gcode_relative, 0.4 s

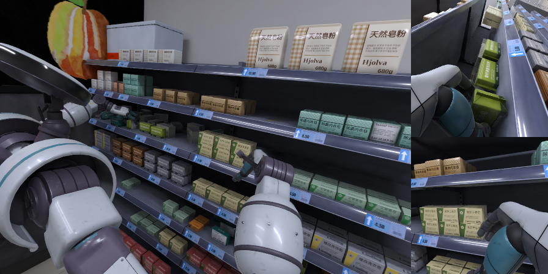R 615 -403 1179, 31 65 -70, 91 0 40, 74, tips 22 11 153, 30 105 155, 6 106 154. L 812 553 1161, 69 -11 -71, -23 90 -36, 36, tips 22 -30 153, 30 -84 154, 6 -90 154. Base. Camera -99 -693 1501, 80 54 -26, 58 -81 10

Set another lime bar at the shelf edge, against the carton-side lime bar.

T1 G91 G1 X0.0 Y0.0 Z0.0 A0.0 B0.0 C0.0 S74.6
T2 G91 G1 X-2.9 Y-1.7 Z9.9 A0.1 B-1.7 C0.8 S21.5
T2 M100 (thumb) 0.3 -1.2 -0.3
T2 M100 (index) 0.5 1.7 -0.4
T2 M100 (middle) -0.1 1.3 -0.8
